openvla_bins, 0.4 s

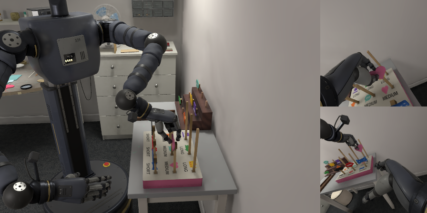R -224 235 844, 30 2 95, 95 5 -30, 96, tips 15 -12 123, 21 106 124, 4 106 125, -13 107 122, -28 104 102. L 47 118 920, 33 86 39, -94 32 9, 4, tips 16 -34 124, 15 -62 126, 7 -44 67, -10 -40 59, -22 -40 53. Base. Camera 719, -1 -89 -46

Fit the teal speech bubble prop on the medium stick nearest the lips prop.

128 128 128 128 128 128 255 128 128 128 128 128 128 128 128 128 128 128 128 128 128 128 130 97 119 139 119 146 13 128 129 128 128 129 128 128 128 128 128 128 131 128 127 131 128 128 128
